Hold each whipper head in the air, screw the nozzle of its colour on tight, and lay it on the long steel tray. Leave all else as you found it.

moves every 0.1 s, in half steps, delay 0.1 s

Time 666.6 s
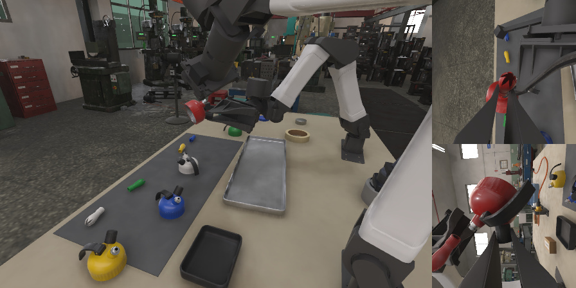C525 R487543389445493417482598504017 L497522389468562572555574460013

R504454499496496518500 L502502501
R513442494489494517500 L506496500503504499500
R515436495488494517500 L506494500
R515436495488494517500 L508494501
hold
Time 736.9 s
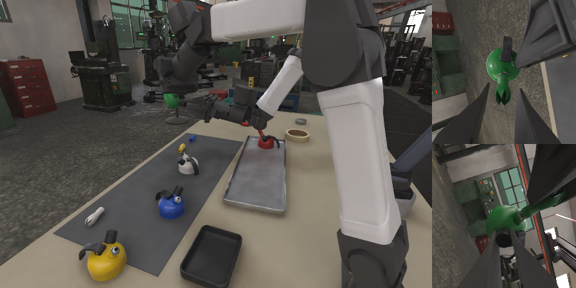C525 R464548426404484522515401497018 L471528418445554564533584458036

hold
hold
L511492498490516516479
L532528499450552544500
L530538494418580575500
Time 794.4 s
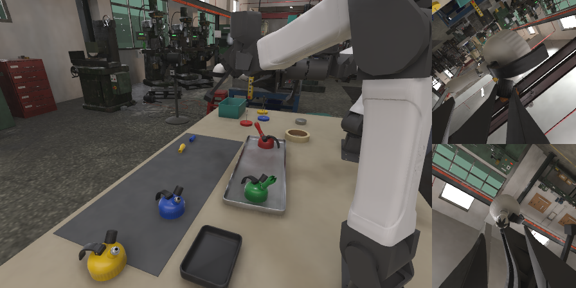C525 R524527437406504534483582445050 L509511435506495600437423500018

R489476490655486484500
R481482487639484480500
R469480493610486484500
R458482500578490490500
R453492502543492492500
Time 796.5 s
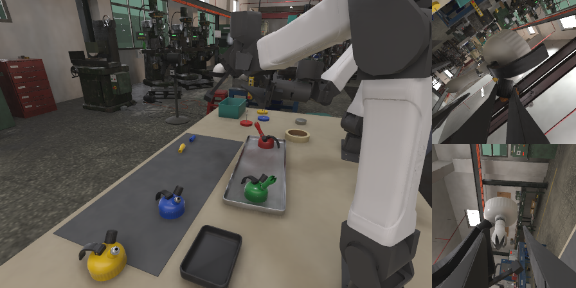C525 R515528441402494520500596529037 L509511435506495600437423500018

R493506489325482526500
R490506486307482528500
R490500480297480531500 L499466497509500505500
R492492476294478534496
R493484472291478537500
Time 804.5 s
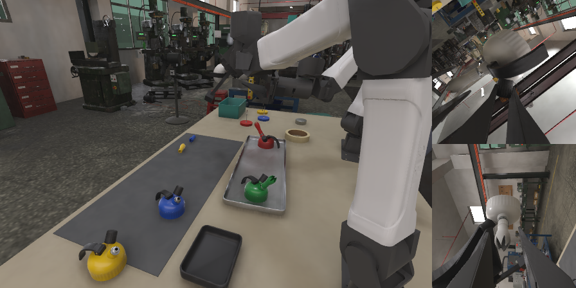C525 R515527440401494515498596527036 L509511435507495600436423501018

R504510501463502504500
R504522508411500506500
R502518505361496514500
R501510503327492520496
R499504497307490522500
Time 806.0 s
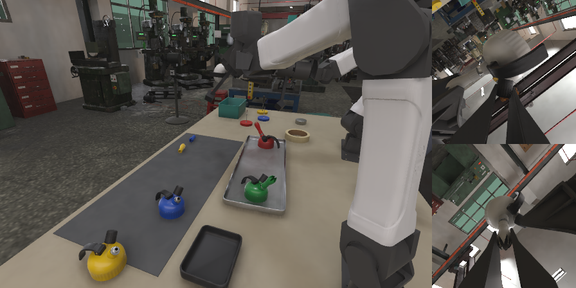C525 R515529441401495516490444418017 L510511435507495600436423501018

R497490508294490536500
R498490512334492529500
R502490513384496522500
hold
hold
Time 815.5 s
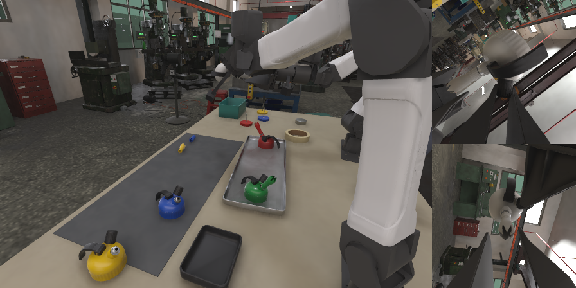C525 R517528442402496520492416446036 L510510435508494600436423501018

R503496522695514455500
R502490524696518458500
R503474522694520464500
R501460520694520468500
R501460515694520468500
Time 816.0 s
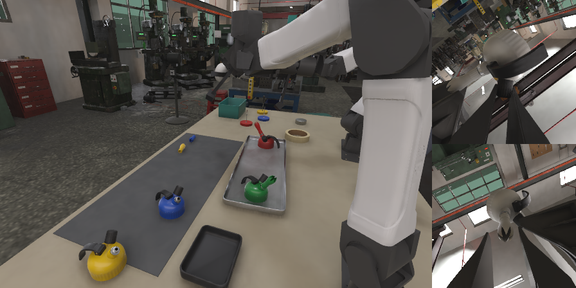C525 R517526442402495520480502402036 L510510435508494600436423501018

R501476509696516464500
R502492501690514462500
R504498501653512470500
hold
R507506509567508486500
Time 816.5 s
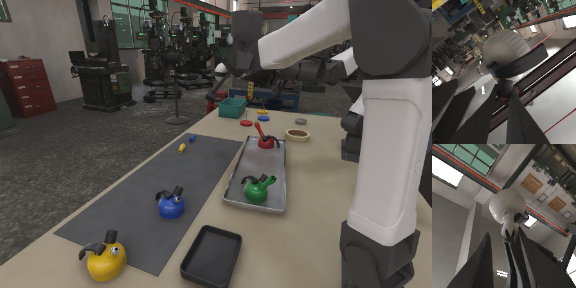C525 R517525441402495518486584448036 L510510435508494600436423501018

hold
hold
R491518495464498504478
R480532484416494510500
R481518482369490521500
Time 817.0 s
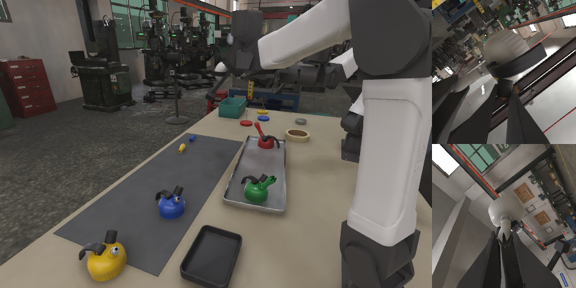C525 R517526442402497520489592463017 L510510435508494599436423500018

R486500480338488531500
R493502478321488531500
R502506477313486530500
R504496476309484535500
R502482477309484541500
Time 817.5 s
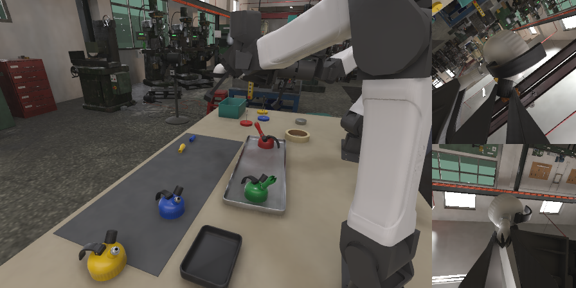C525 R516528442402496520480534408017 L509511435507495600437423501018

R501474479308484543500
R501468479309484546500
R499472485307484545500
R497474490310486544500
R497474497309486546500
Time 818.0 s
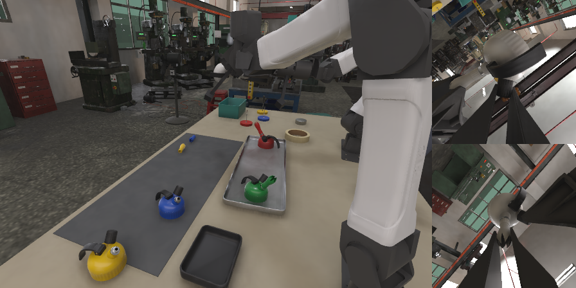C525 R515529441402497520486439422017 L510511435507495600437422501018

R496474499311488547500
R498480499309492546500
R500488500317494542500
R501490503354496534500
R503492503
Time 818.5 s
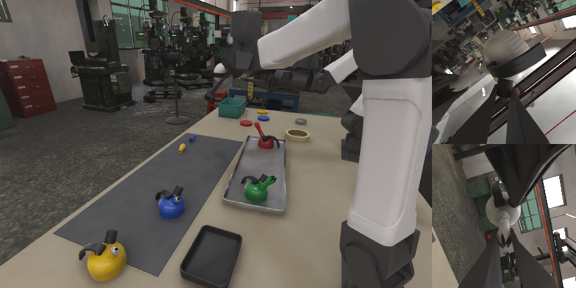C525 R514529441402497520505400508017 L510511435507495600437422501018

hold
hold
R495516507527502495519
R489534507581502480500
R493528514629506472500
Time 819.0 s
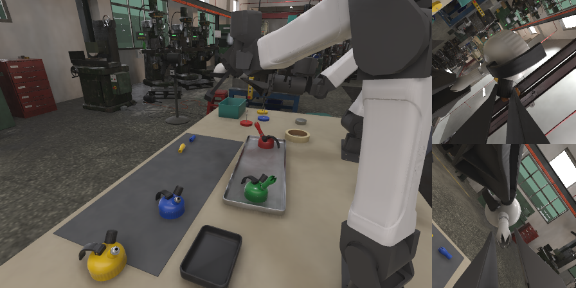C525 R514528441402496519510407536035 L510511435507495600437422501018

R496514522661510467500
R501494522678510466500
R507482517685510465500
R511478517689512464500
R510480520690514462500
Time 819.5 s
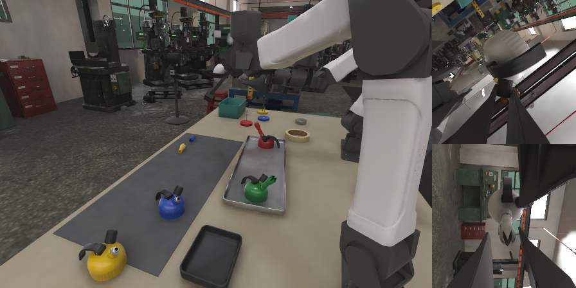C525 R514529443402494521496410457036 L509511435506495600437423501018

R508482518691516460500
R510480520691520460500
R505476521690522462500
R503472520689522466500
R502466518688522468500
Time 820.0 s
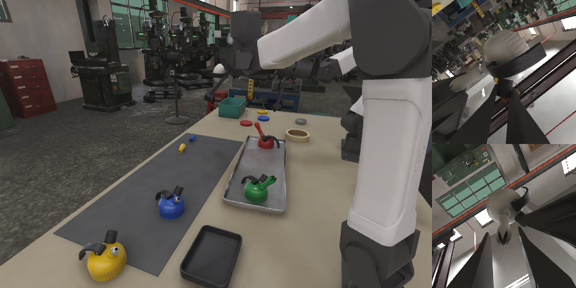C525 R515527442402492520481488402036 L509511435506495600437423501018

R501468515690524469500
R499484508691520465500
R502498501686516463500
R504502501649514471500
R507506505606512479500
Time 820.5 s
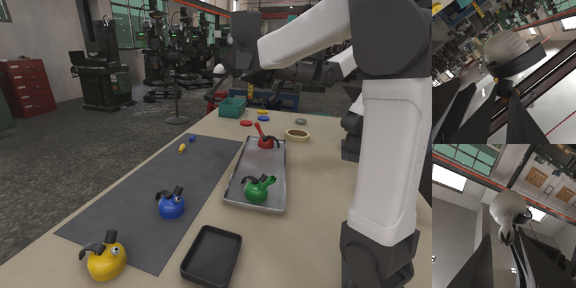C525 R514526441402492518483577438036 L509511435506495600437423501018

hold
hold
R504518501477492500478
R502540494423480500500
R497528490375474510500
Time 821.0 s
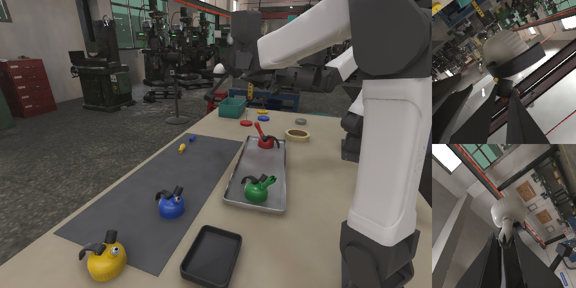C525 R515527442402494519487593465018 L509511435506495600437422500018

R495506485343472518500
R494496481325476520500
R493490478314478520496
R497492478310478521500
R500494477306478524500
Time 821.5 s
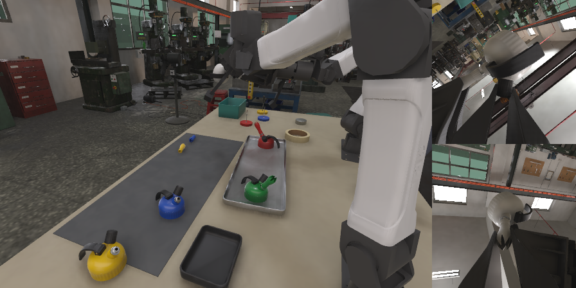C525 R514528443401494513485539409017 L509511435506495600437423500018

R499498478306480524500
R497502478305480523500
R499500480305480523500
R499494485306482526500
R499490491305482527500
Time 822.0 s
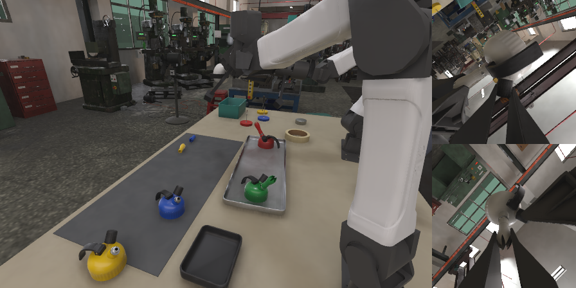C525 R514528443401493514493442419017 L509511435506495600437423500017

R499490496307484528500
R501496498307486528500
R501504498315488525500
R502506501351490518500
R504506501395494513500
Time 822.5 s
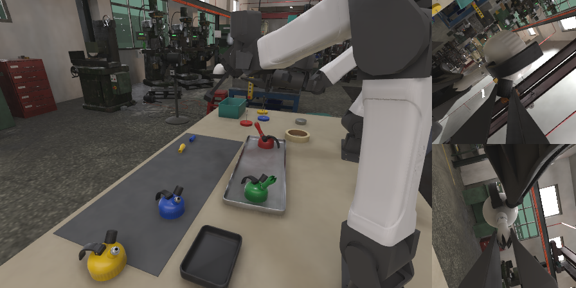C525 R513528442401493514507400504017 L509511435506496600437422500017

hold
hold
R501516504528502493519
R496526505585504482500
R498526512632508475500
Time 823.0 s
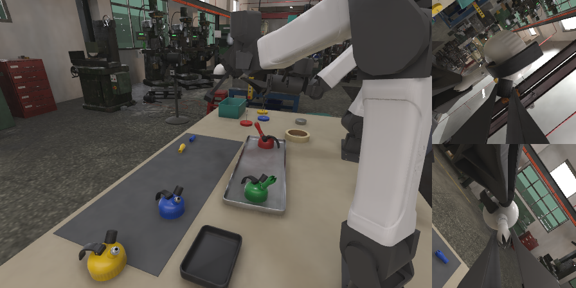C525 R513528442401494513510406533030 L509511435506496600437423501017

R501516520666512471500
R505492517682512474500
R507482509683510477500
R506484506647508481500
R503494503605506485500
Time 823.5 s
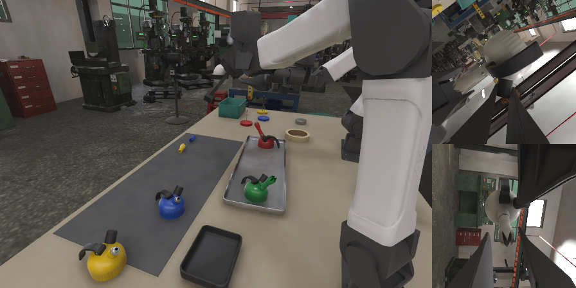C525 R514529443401494514499412453036 L509512435506496600437423501017

hold
R499506508
R498498506512502496478
R491480490461496501500
R486466480411488506500
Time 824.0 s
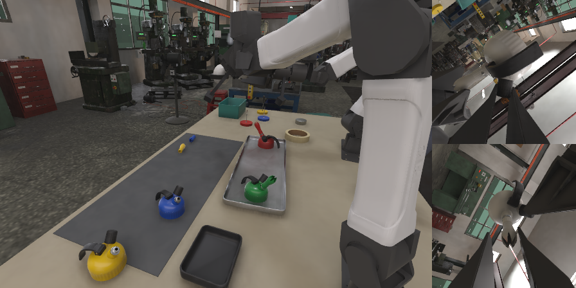C525 R514529443401495513494432427023 L509512435506497600437423501017

R486474486365488509500
R489480490335488515500
R492490493319492520500
R496498492319496520500
R501506492352498517500
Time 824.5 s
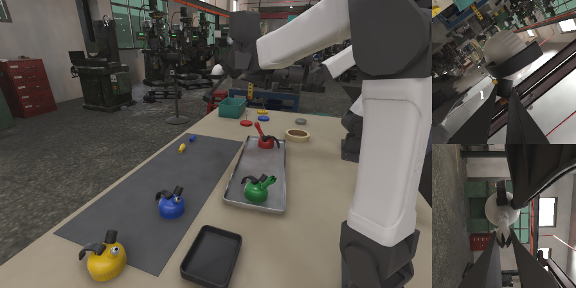C525 R512528442401499513499401483017 L508511435505496600437423500017

R501512492394498511500
R501510492432496505500
hold
hold
R517514495492500497519 L503466499511500506500
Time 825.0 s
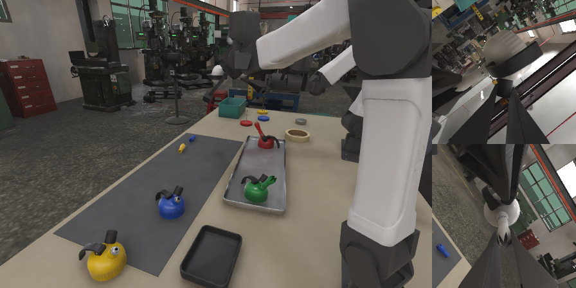C525 R512529441401500512504406533017 L508512435505497600436423501017

R534518495505500493500 L501472496508500503500
R560522498505496493500 L503474491505496493500
R581516506504492495500 L504480482501492479500
R590510522501490498500 L510500472492486457500
R585514541 L518520462482480432500
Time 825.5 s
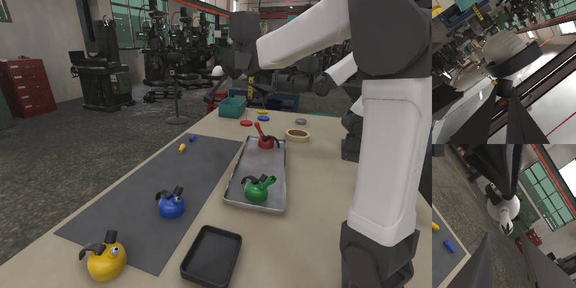C525 R519530441401500512504406533036 L508512435504497600434425501017

R567518550499496496500 L529530444478472409500
R548520545498498493500 L539538433477464392500
R527520527498498493500 L545546427479458382500
L548556426482452379500
L548566426487446378500
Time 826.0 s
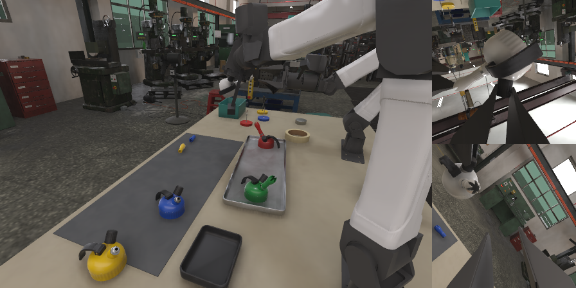C525 R529529451401498514506406532036 L512519427492512599407463497017

R508518495498496495500 L547576428488442379500
L547586430493436383500
L543588433496432386500
R507516498 L539590438505428391500
L536590443514424397500
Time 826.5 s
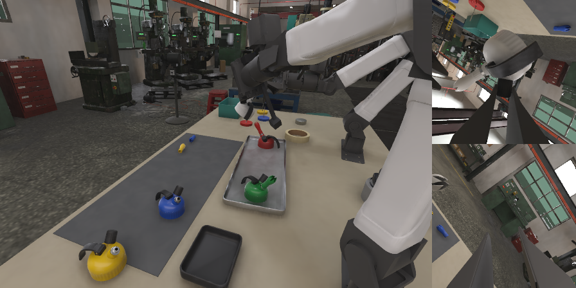C525 R529529451401499513505406533036 L520535416477532592408522469017

L534596446519422405500
L534604453520424414500
L529610466521434431500
L521608478518448449500
L510592489515464469500
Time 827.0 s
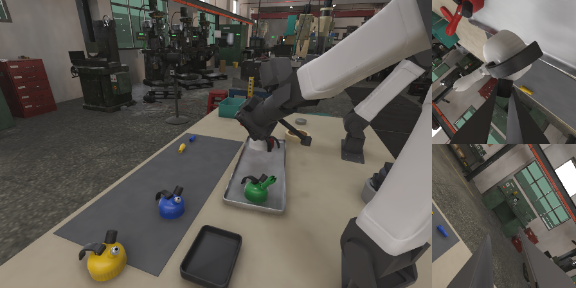C525 R529530451401499513505406533036 L528561405464551578446557438017

L504576499512480485500
L502558505506490494500
L503540503505496498500
L504526501503498499500
L506532489495498496500
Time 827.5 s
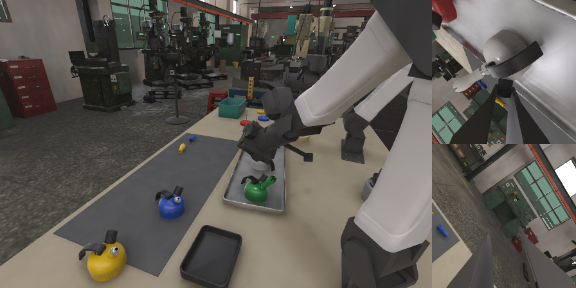C525 R529530451401499513505406533036 L530575402461554574458561433017

L507532486491498497500
L508532484
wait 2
R482522504518500485530 L503514492496500499516
R453532506537502473500 L499498496500500500500
R417552511562500457500 L504498484498498499500
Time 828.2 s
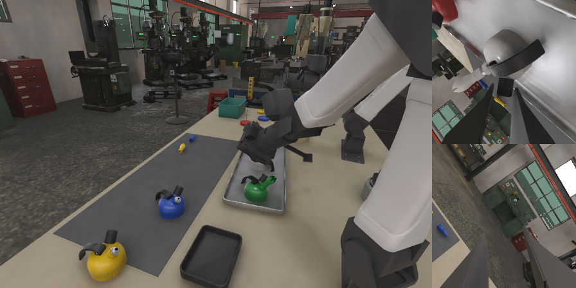C525 R529530451401500513504405531058 L530575402461554575458562434033

R384566515582496443500 L507500469494496498500
R372580518598490435500 L515496452489496496500
R374602520605484427500 L520482439487496495500
R386620522607476422500 L520444444489496496500
R399630521608470420500 L519410454492496497500
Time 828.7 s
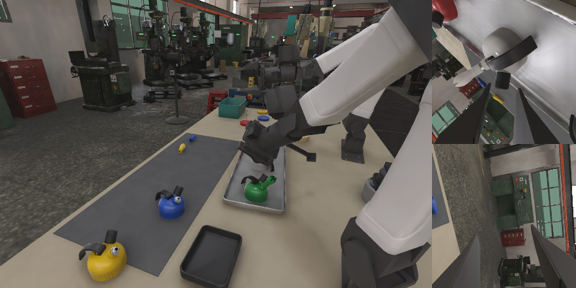C525 R508536453403520513478403490066 L531572398461555574459561433033

R413636517605462421500 L517390466498496499500
R428638512603456422500 L510378484504498499500
R440642508598450423500 L506396496508498501500
R450642508596444422500 L504430499506498500500
R460640505594440423500 L505468498
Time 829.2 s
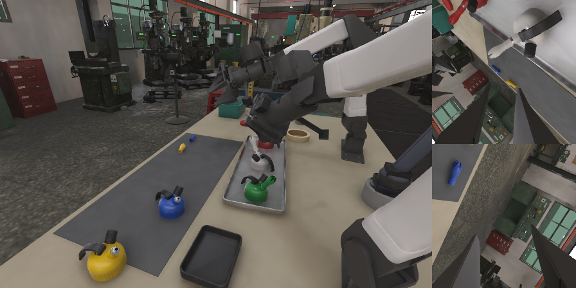C525 R489553455413548514455436438066 L532553396460551576458564435033

R471636502591436424500 L505488498499498497500
R479630499586434427500 L505490498
R486624497578434430500
R491610497567440439500
R495594496554448449500
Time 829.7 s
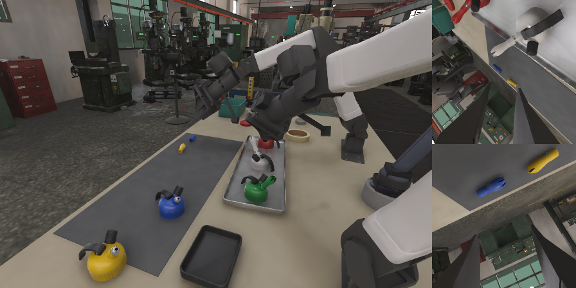C525 R478572454429569515468487406066 L533553395461553576458563435033

R497572497
R499550497523476477500
R498530499
hold
hold
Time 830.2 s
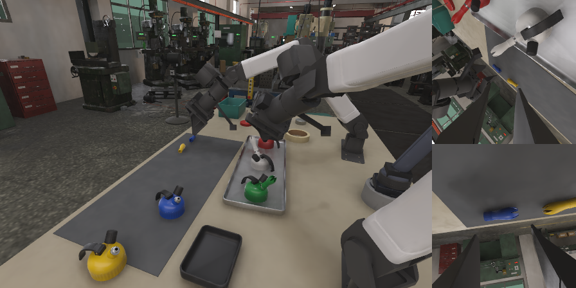C525 R476581453438577515485508401066 L533553395461553576458563435033

R498512499
R497516501
R486518503504500499500
R474524508503502503500
R465538509502504505500
R462554510
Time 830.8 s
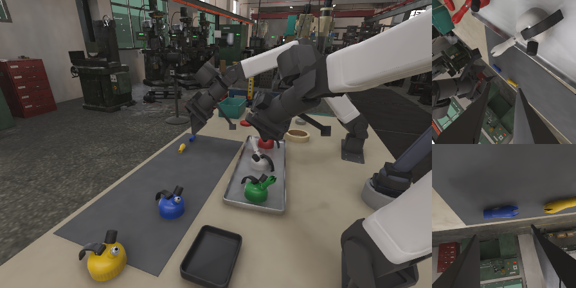C525 R475581453438577515486508401066 L533553395461553576458563435033

R465560509
R472562507
R488560504503502499500
R501556504502502494500
R505546504
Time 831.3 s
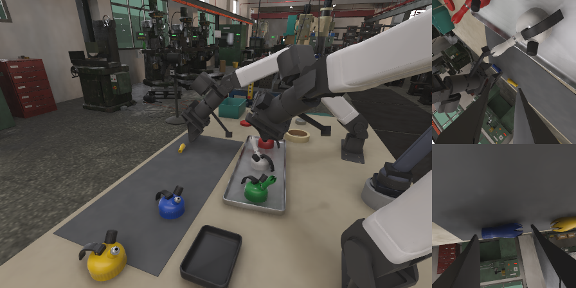C525 R472589454438577516485508401066 L533553395461553576458563435033

hold
R507540505
hold
R507538505500502494480
hold
hold
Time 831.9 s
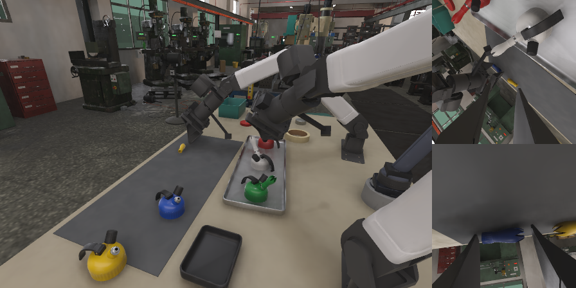C525 R472590454438577516485508401058 L533553395461553576458563435033

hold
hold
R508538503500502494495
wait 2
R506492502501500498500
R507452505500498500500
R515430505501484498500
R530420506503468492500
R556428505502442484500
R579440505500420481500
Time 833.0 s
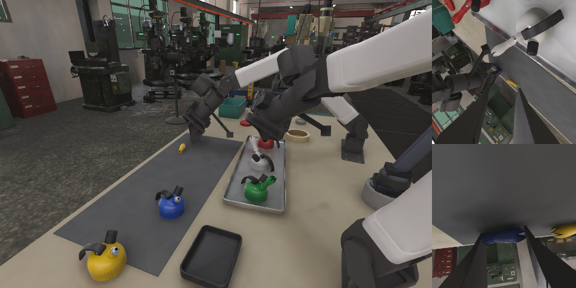C525 R474589454440579513490509401050 L533552395461552576458563435033

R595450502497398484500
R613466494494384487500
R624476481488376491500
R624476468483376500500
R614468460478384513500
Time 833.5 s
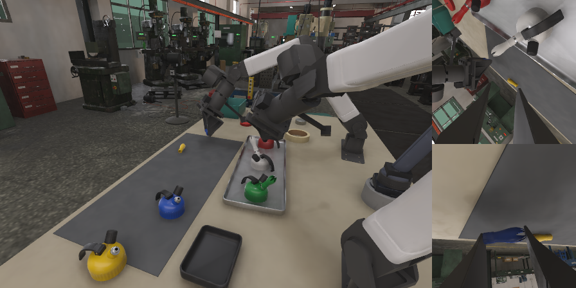C525 R490584456449584484539506408050 L533552395461552576458563435033

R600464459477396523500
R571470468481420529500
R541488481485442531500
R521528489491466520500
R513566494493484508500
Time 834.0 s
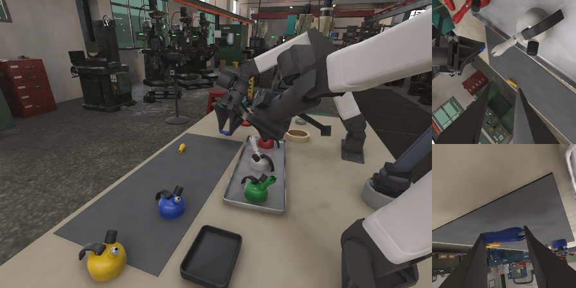C525 R505584453459578454576502435050 L533552395461552576458563435033

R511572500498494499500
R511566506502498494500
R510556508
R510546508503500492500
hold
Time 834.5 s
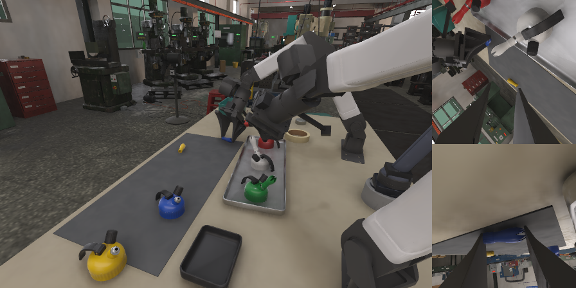C525 R507591452460577451579501438050 L533552395461552576458563435033

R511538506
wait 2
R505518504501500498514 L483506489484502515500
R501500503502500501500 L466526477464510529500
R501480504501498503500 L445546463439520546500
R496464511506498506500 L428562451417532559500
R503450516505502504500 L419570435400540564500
